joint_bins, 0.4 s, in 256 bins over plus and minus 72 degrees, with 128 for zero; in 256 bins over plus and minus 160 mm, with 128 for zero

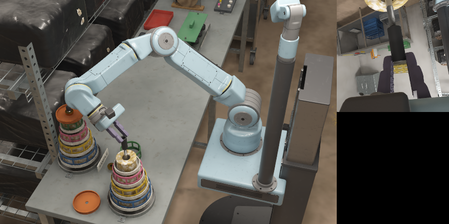R joints -4 44 53 78 -25 113 31, 403 352 320, -74 20 -64, -26 -96 1, 19. Torso joints 515. Base. Camera -85 1289 1382, 24 -70 -68, -95 -30 -3

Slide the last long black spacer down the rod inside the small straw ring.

128 130 126 133 131 120 129 32 128 128 128 128
